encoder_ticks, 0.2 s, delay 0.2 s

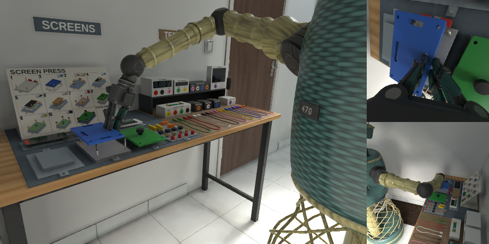R joints 144 72 18 117 -85 -42 90, 659 -436 78, 33 24 -91, -75 -53 -41, 16. Torso joints 621. Base. Camera 487 412 349, -10 -95 -29, -99 10 3
3682,2864,2254,3384,1080,1569,3067,16,621,0,0,2048

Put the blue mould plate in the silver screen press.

3705,2889,2240,3392,1071,1557,3059,0,621,0,0,2048
